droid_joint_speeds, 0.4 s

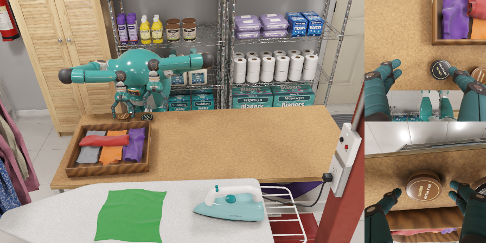R joints 134 52 -81 133 87 -86 18, 402 -37 27, 34 1 -94, -4 100 -1, 97, tips 0 -58 145, 12 57 147, -12 56 147. L joints 142 83 -82 132 -76 86 -7, 429 170 110, 29 -3 -96, 5 -100 4, 97, tips 0 57 146, 12 -57 147, -12 -57 147. Torso joints 332. Base. Camera 1962 496 1102, -81 -9 -58, -7 100 -5

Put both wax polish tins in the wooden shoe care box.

[-0.03, -0.01, -0.02, 0.01, -0.04, 0.01, 0.02, 0.24, 0.000, 0.009, 0.000, 0.000, -0.008, 0.000, 0.000, -0.007, 0.000, 0.00, 0.00, 0.00, 0.00, 0.00, 0.00, 0.00, 0.22, 0.000, 0.000, 0.000, 0.000, 0.000, 0.000, 0.000, 0.000, 0.000, 0.000, 0.000, 0.000, 0.000]
